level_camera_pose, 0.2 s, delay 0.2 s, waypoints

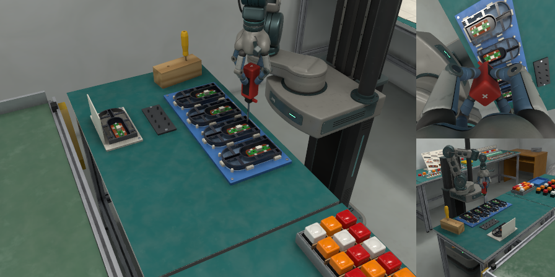R 126 654 1133, 0 100 0, -73 0 68, 36, tips 0 -27 156, 26 0 157, 0 27 156, -28 0 156. Base. Camera 1675, -1 62 78, 100 1 0
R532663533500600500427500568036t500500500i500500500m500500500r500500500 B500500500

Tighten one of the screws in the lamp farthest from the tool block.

R537661523500600500427500568020t500522490i466491480m502473486r533491482 B499500500
